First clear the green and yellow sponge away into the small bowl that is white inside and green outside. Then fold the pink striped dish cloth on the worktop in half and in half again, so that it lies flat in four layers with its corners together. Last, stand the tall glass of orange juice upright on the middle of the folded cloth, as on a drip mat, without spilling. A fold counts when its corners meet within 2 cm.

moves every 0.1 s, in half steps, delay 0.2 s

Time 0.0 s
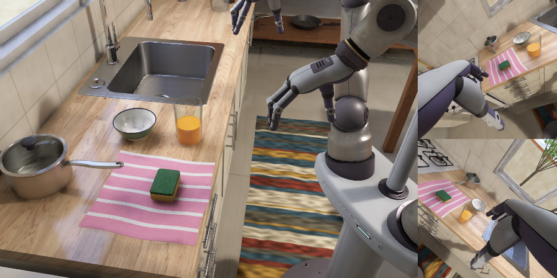C540 R532609507500600500400500501106t516488636i528615637m506616638r482616634 L545617412499600500600501499105t517512636i528385637m505384638r482384634

hold
R494506492t500506501i499494501m500494500r501494500
R480516480500502500500t500511501i499489501m500488500r501488500
R466530463t500507502i500496501m500497500r501494500
R453544448500504500500t500517502i499491501m500495500r501494500
R444552437500504500500t500503500i500498500m500497500r500498500
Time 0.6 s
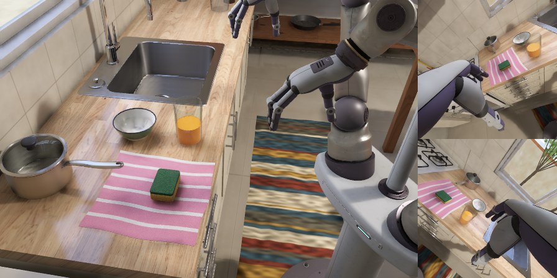C540 R528613503500600500400500502094t517496637i528606639m505607638r483607634 L545617412499600500600501499105t517512636i528385637m506384638r482384634

R440554436500504500500t500499499i500498499r500497500
R438554434498506501500t500495498i500500499m500497500
R438554434500506503500t500507500i500496500m500496500
R437556433500504503500t501524500i499487501m500492499
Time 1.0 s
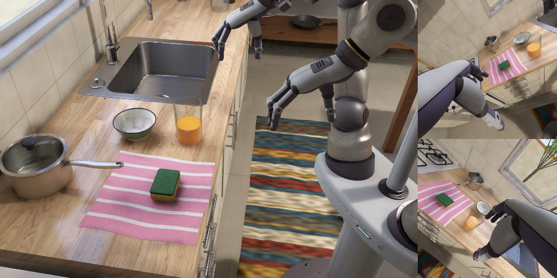C540 R517623491501600501400501505088t516500638i527604638m506605638r483605634 L545617412499600500600501499105t517512636i528385637m505384638r482384634

R437556433498504501500t500503500i500498500m500499500
R441554434498506501500t500491499i500504499m500503500
R440554433
R438554434501504502500
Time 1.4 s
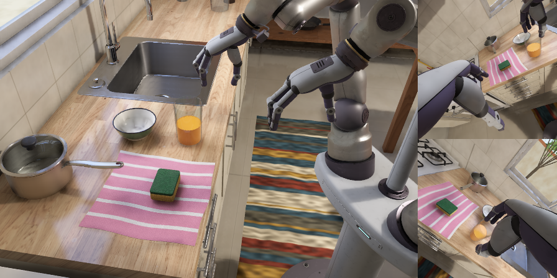C540 R502637475500600500400500510076t517508638i527599639m506601638r483604634 L545617412499600500600501499105t517512636i528385637m506384638r482384634

R438554434500506500500
R441554434498506501500
R440556433
R438554434500504503500
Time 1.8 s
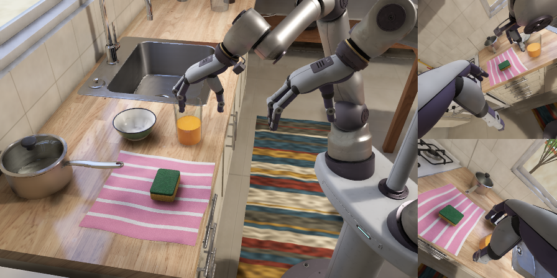C540 R488649460501600500401501513088t517500637i527603638m505604638r483604634 L545617412499600500600501499105t517512636i528385637m505384638r482384634

R437556433
R440554436500504500500
R442550439500506500500
R452544447
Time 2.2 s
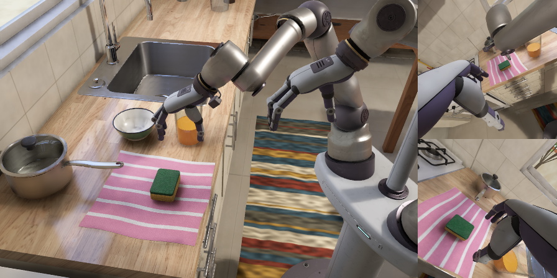C540 R476660447500600500401500515088t517499637i527603638m505604638r483604634 L545617412499600500600501499105t517512636i528385637m505384638r482384634

R466532460498502501500
R481518477498502501500
hold
hold
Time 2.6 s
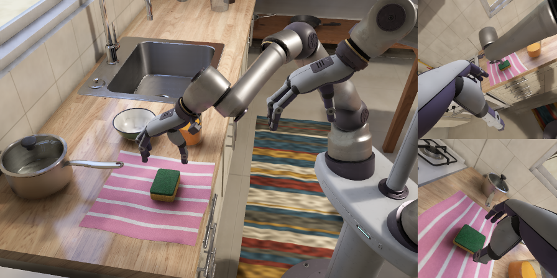C540 R467668437501600500402501518088t517499637i527603638m505604638r483604634 L545617412499600500600501499105t517512636i528385637m505384638r482384634

hold
R500500500
R500504500
R500518500
R499534498
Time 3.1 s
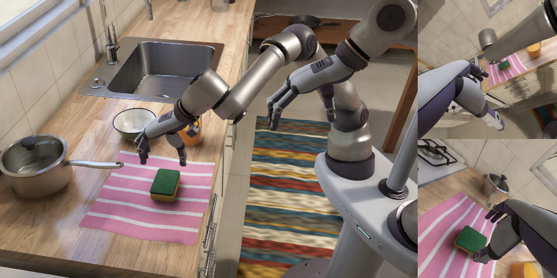C540 R466669437500600500402500519088t517499637i527603638m505604638r483604634 L545617412499600500600501499105t517512636i528385637m505384638r482384634

R499548498
R498558501500500503500
R498564501
R499560498
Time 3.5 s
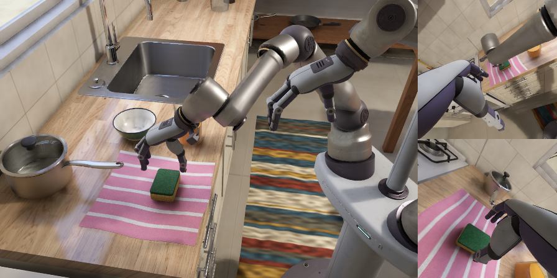C540 R466677436500600500402500519088t517499637i527603638m506604638r483604634 L545617412499600500600501499105t517512636i528385637m506384638r482384634

R499550498
R500538500
R500520500
hold
